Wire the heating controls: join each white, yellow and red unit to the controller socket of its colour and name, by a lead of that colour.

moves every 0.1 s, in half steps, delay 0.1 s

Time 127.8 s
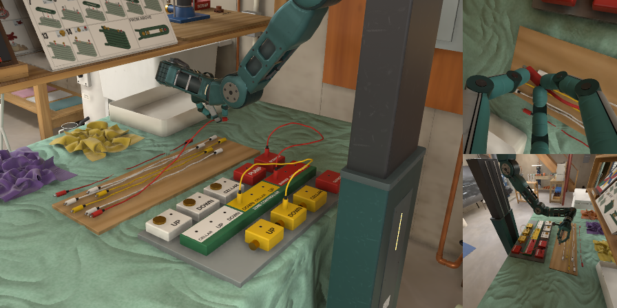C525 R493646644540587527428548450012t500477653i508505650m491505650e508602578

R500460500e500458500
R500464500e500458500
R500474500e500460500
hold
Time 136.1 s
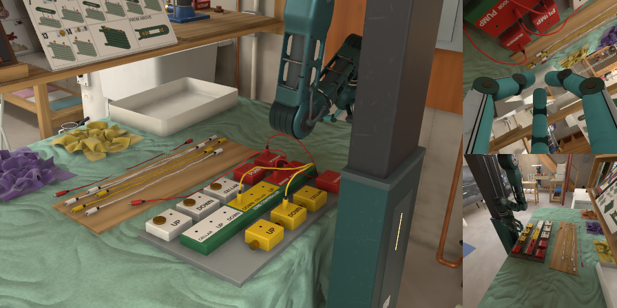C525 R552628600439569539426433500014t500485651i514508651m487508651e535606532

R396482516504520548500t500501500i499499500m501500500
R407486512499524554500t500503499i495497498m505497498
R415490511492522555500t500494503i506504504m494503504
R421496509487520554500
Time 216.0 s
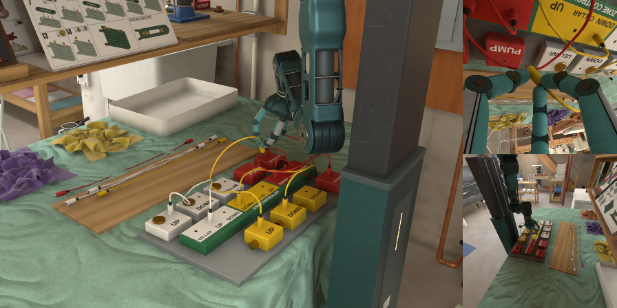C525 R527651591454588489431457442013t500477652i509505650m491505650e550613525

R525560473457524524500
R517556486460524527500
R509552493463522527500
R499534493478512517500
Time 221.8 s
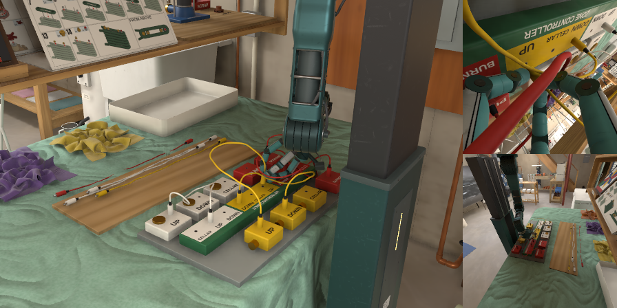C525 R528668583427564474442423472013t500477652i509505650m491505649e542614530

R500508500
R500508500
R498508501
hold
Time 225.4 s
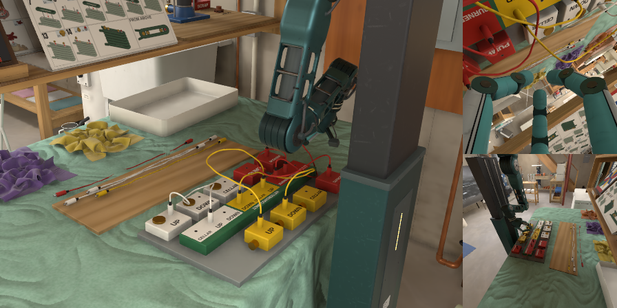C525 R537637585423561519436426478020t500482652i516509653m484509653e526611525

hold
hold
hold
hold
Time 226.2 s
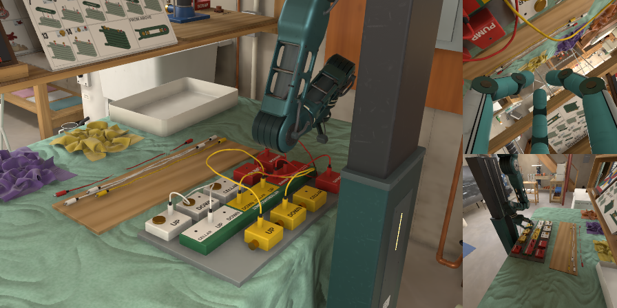C525 R524630588415545529451413491010t500486651i511506650m489506650e527609520

R400468518470520546500t500508497i490494495m510494495
R401470517464516544500t500509496i489494494m510494494
R406474516458512541500t500495503i506504504m494504504
R409478514453510537500
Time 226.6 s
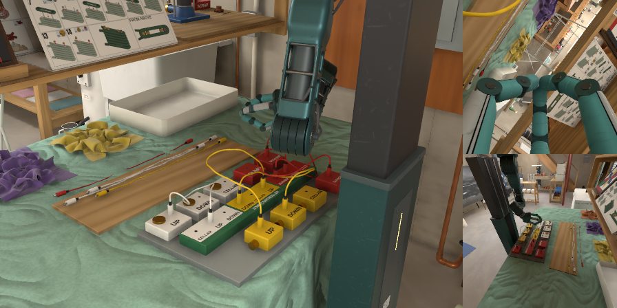C525 R504624592408524531481404518001t500490649i507504648m493504648e540610515

R410484512451508531500
R412488511447508527500
R415492509445508521500
R417494505443508515500
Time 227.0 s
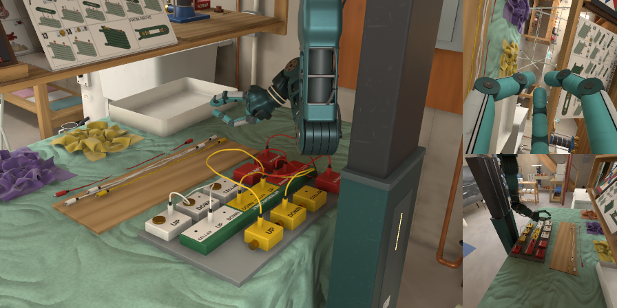C525 R488621594406517530499413549015t500484653i514508652m487508652e551613523

R418496503442508510500
R421498504439508507500
R423500502440508502500
R424500501440506499500
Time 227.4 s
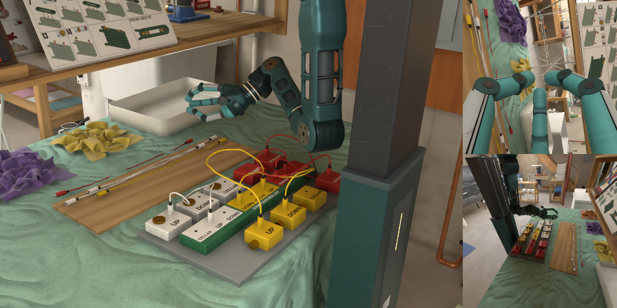C525 R469621594407525527509444583015t500484653i514508652m486508652e552615536

R427500501441506496500
R430500502441506493500
R432500501442504488500
R433500502443502486500
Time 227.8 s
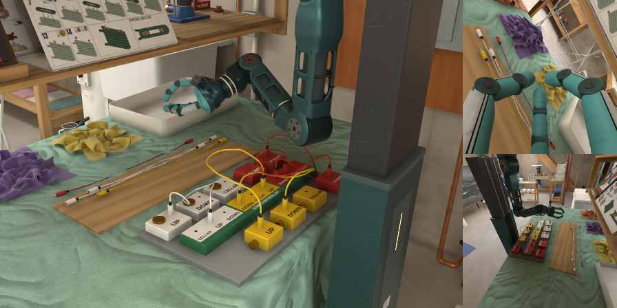C525 R456621594409537519511478597015t500484653i514508652m486508652e544616550

R434500504444502483500
R437502504445500479500
R441502503446500477500
R444502503446500474500
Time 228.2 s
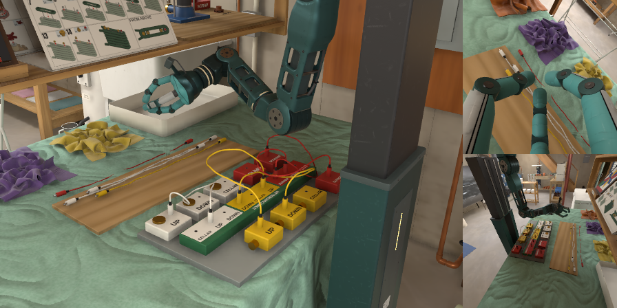C525 R443622595415553501512516598015t500484653i514508652m486508652e532613564

R447502504448498473500
R448502503450498469500
R451502503451500467500
R452500504453502466500
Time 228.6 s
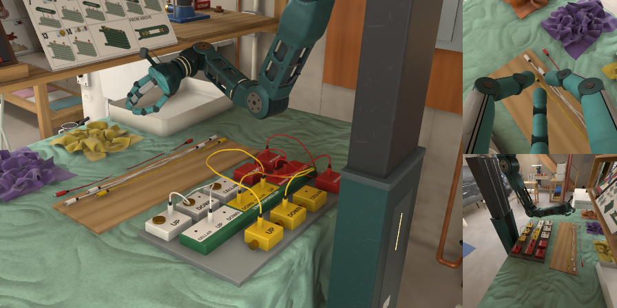C525 R432623594428566478518548586015t500484653i514508652m486508652e519606576

R457502506454502465500
R459502507456504464500
R462504504456506461500
R467504503460508463500
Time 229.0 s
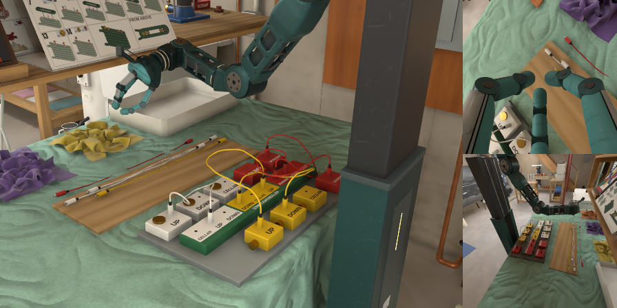C525 R423623595447571454537568563015t500484653i514508652m486508652e507594586

R480502503476506476500
R493500501491502492500
hold
hold
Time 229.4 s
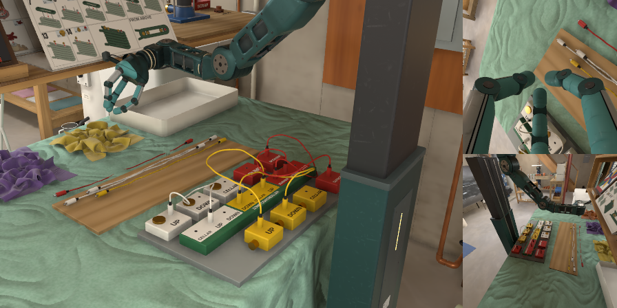C525 R420623595454571446546571553015t500484653i514508652m486508652e502589590

R501502502
R500508500
R500516500e500516500
R500528500e500530500
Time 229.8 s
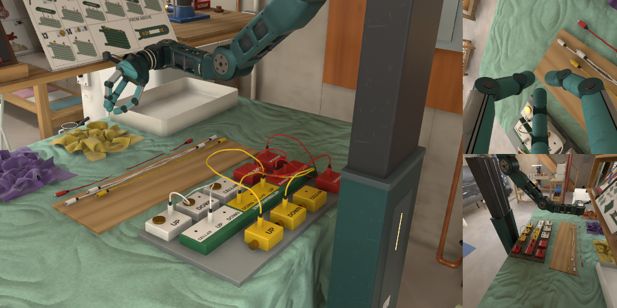C525 R420624595454571447546571554015t500484653i514508652m486508652e502590590

R500540500e500542500
R500546500e500544500
R500556500e498544501
R500552500e498542501
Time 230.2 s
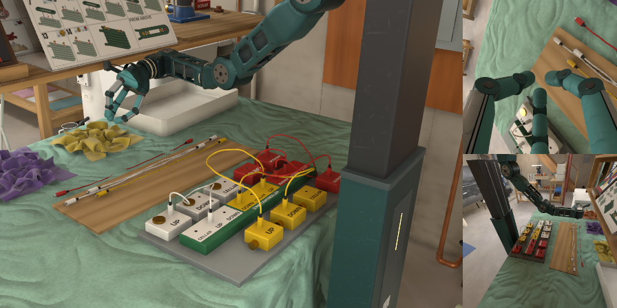C525 R420635595454571447546571554015t500484653i514508652m486508652e502599590

R500544500e500542500
R500540500e500542500
R500540500e500542500
R500542500e500542500
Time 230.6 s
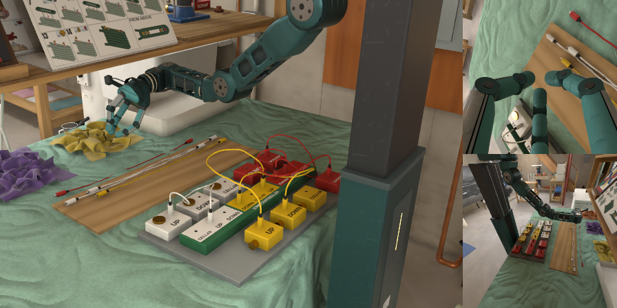C525 R420643595454571447546571554015t500484653i514508652m486508652e502608590

R500544500e500542500
R500542500e500542500
R500542500e500542500
R500538500e500542500
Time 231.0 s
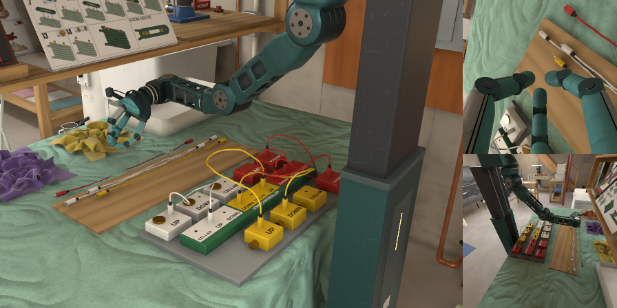C525 R420653595454571447546571554015t500484653i514508652m486508652e502616590

R500540500e500542500
R500542500e500542500
R500542500e500542500
R500540500e500542500
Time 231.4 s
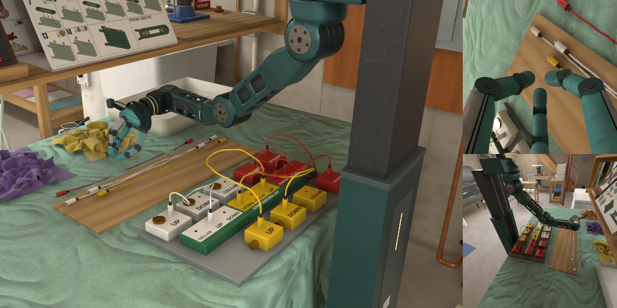C525 R420660595454571447546571554015t500484653i514508652m486508652e502625590

R500540500e500542500
R500542500e500542500
R500538500e500544500
R500528500e502544499
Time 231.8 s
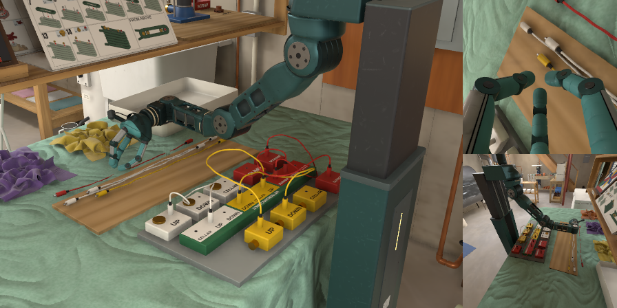C525 R420670595454571447546571554015t500484653i514508652m486508652e502634590

R500518500e502530499
R500506500
hold
hold
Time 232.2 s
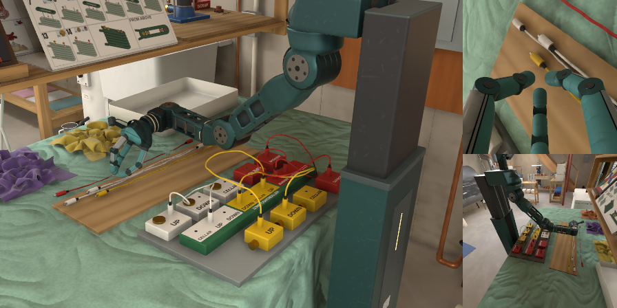C525 R420672595454571447546571554015t500484653i514508652m486508652e502638590

hold
hold
R487520487
R475538474
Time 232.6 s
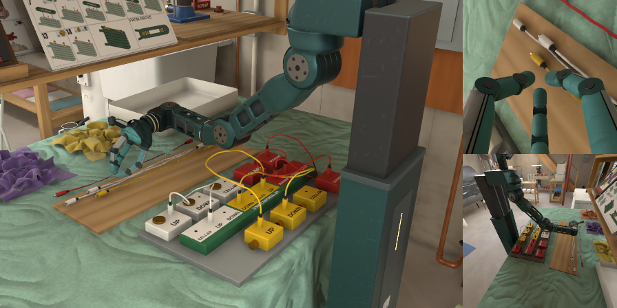C525 R420672595453571447546571554015t500484653i514508652m486508652e502637589

R472544468499500498500
R475538471
R481532476
R486524486
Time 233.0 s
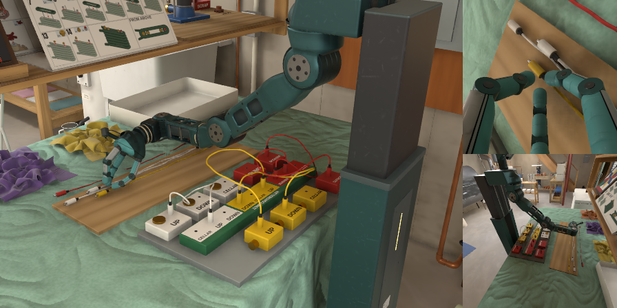C525 R415681589454571446546571553015t500484653i514508652m486508652e498635588

R494514492
R499506498
hold
hold
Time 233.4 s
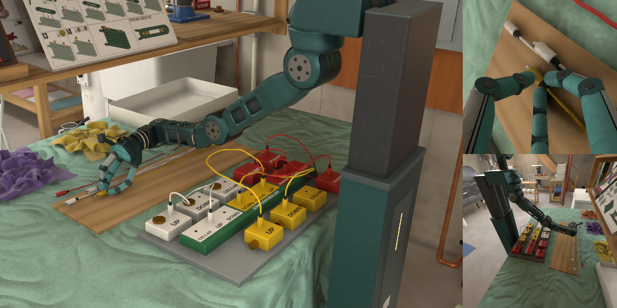C525 R413682588454570446546571553015t500484653i513508652m487508652e497634588

Rt500497499i499499500m501499500
Rt500492500i482489488m518489488
Rt500493500
hold
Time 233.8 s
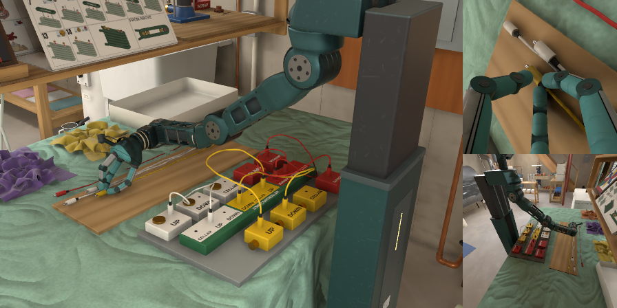C525 R413683588454571446546571553011t500478653i509505649m492505649e497634588

Ri487493492m513493492
hold
hold
hold
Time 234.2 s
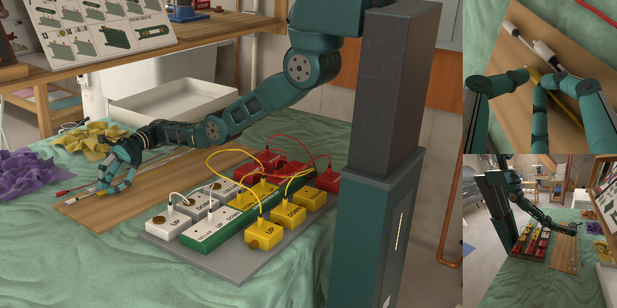C525 R414683588454571446546571553012t500477653i509505649m492505649e497634588

hold
hold
R507480502503496498500
R515462506506488495500
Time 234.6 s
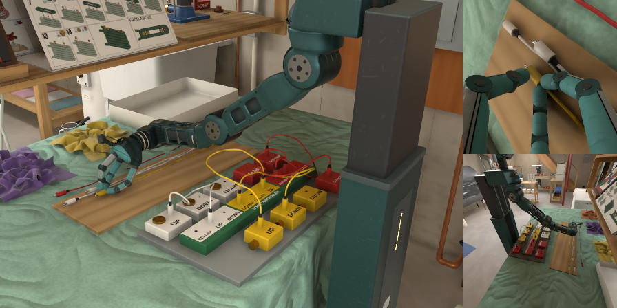C525 R414681588456572447546569555012t500477653i509505649m492505649e497635588

R530450515511478494500
R546448522512470493500
R558458528511468491500
R560472527511472491500
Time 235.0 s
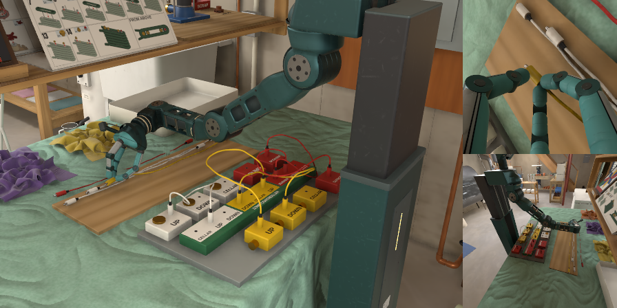C525 R423672592469578445538563568012t500477653i509505649m492505649e497631591

R539486517506482495500
hold
R502500499
hold
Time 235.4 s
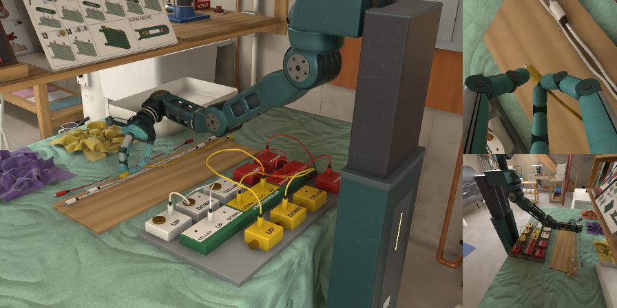C525 R428671594475580445534560572012t500477653i509505649m492505649e497630593

hold
hold
hold
hold
hold
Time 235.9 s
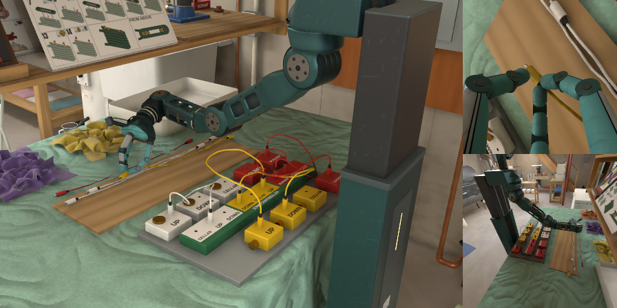C525 R428671594475580445534560572012t500477653i509505649m492505649e497630593

R500494500
R500484500e500486500
R500472500e500470500
R500462500e500458500
R502454499e500458500
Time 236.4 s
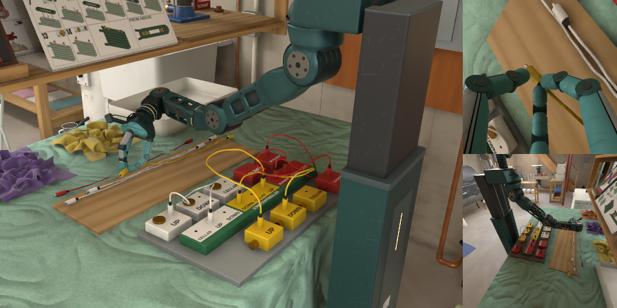C525 R428666594475580445534560572012t500477653i509505649m492505649e497625593

R500446500e502458499
R500450500e500458500
R500456500e500458500
R500458500e500458500
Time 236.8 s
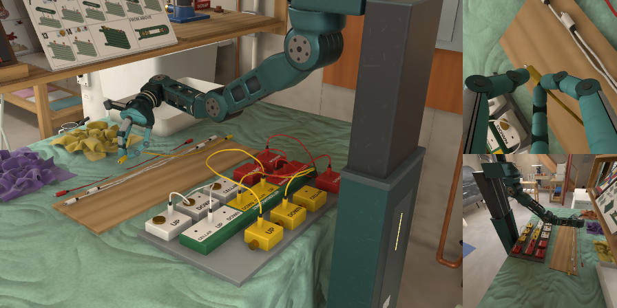C525 R428655594475580445534560572012t500477653i509505649m492505649e497616593

R500460500e500460500
R500462500e500460500
R500460500e500460500
R500460500e500460500
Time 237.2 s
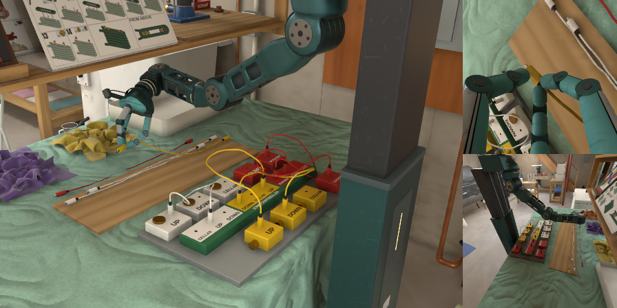C525 R428648594475580445534560572012t500477653i509505649m492505649e497608593

R500460500e500460500
R502462499e500460500
R500460500e500458500
R500460500e500458500
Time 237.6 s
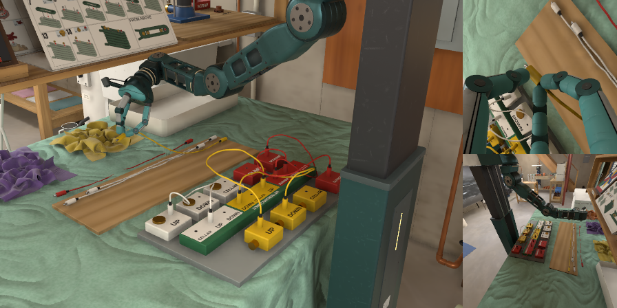C525 R428639594475580445534560572012t500477653i509505649m492505649e497599593

R500456500e500458500
R500456500e500458500
R500458500e500458500
R500460500e500458500
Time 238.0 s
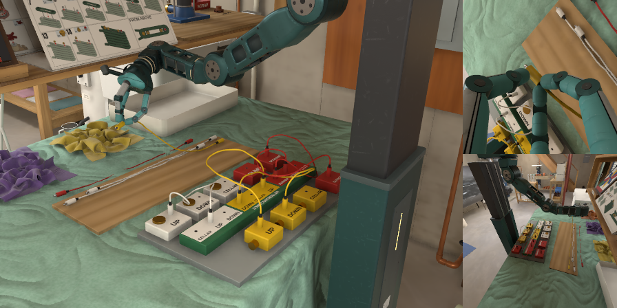C525 R428630594475580445534560572012t500477653i509505649m492505649e497591593

R500460500e500458500
R500466500e500458500
R500476500e500462500
Re500478500
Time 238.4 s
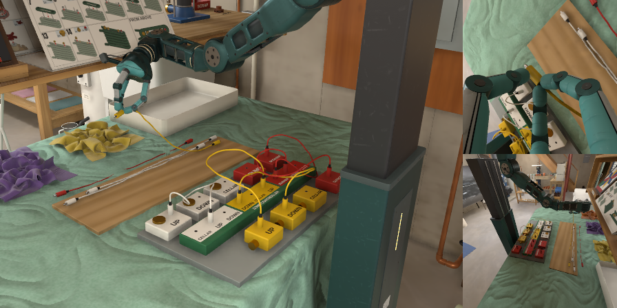C525 R428623594475580445534560572012t500477653i509505649m492505649e497582593

hold
hold
hold
hold
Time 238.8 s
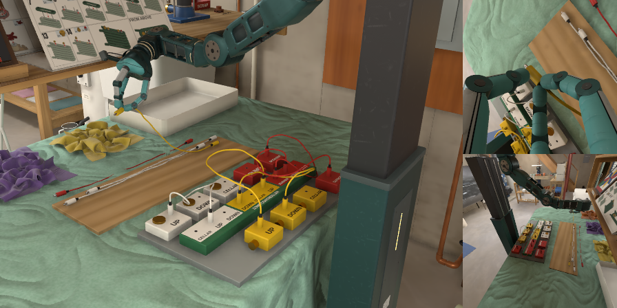C525 R428622594475580445534560572012t500477653i509505649m492505649e497581593

R514496499513496520500
R530496496524490540500
R542498492533490548500
R542496492534494547500
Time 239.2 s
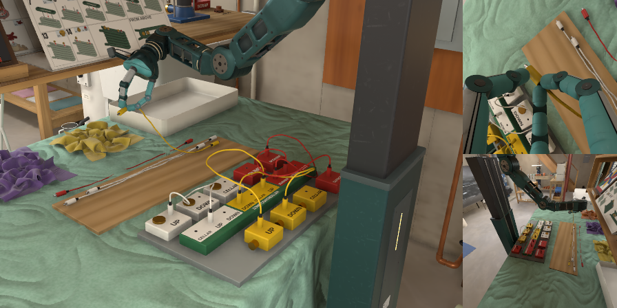C525 R432622594459580456518554582012t500477653i509505649m492505649e506593587

R545496492538498544500
R546498494539500543500
R550498496542500541500
R554498498545502538500
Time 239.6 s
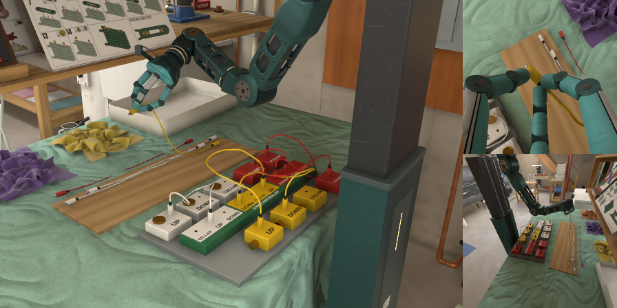C525 R442621593435573478504532595012t500477653i509505649m492505649e521606576

R558498500547504534500
R563500499549504533500
R567500501551502529500
R572500501553502525500
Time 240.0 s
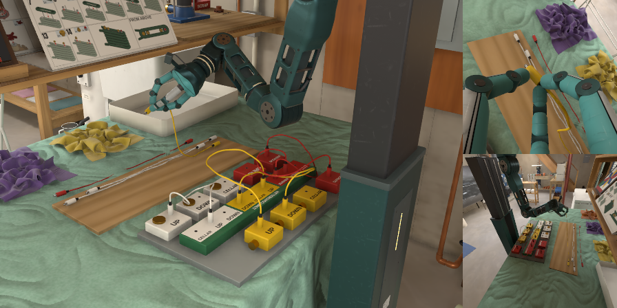C525 R454621594419559504502497600012t500477653i509505649m492505649e536614561

R577500503555502521500
R579502504556502517500
R582502504559500510500
R588504505559500504500
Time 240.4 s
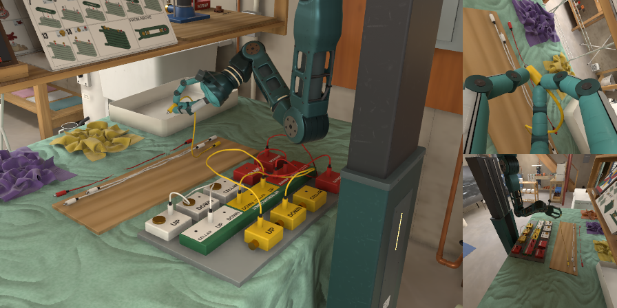C525 R473621595413541527506454588012t500477653i509505649m492505649e549616543

R592504506560498501500
R592506506560498496500
R593508508558498490500
R593508508556496484500
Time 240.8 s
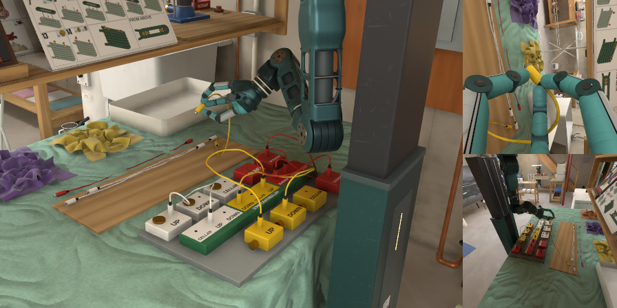C525 R490621596413531539503425566012t500477653i509505649m492505649e550613524

R592510506554494478500
R589512506551494475500
R588514505548490470500
R587516503545486467500
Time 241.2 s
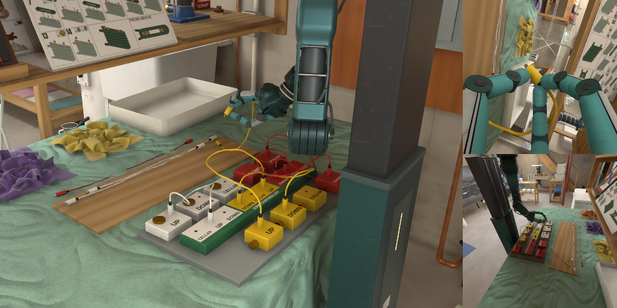C525 R509623597416530546485407534012t500477653i509505650m492505649e539610516

R586518499540480463500
R582520497536476461500
R578520492532472460500
R573520486529468459500
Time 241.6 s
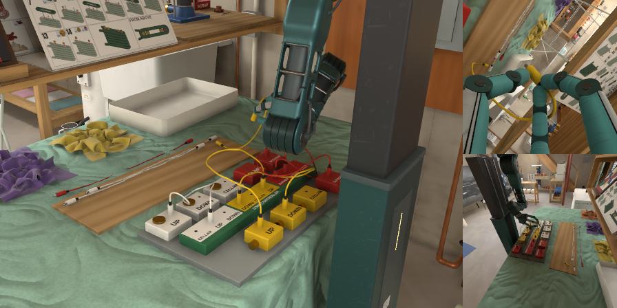C525 R526628596418541541457410504012t500477653i509505650m492505649e530610522

R569522478522464457500
R567526472514462456500
R565532463505460458500
R563542458496458460500
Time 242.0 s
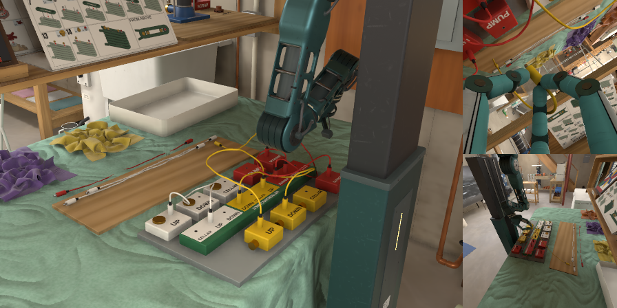C525 R540634589425561525435427480012t500477653i509505650m492505649e529612529

R560558450487456464500
R556572445476454470500
R552582446468454482500
R545586454465454492500
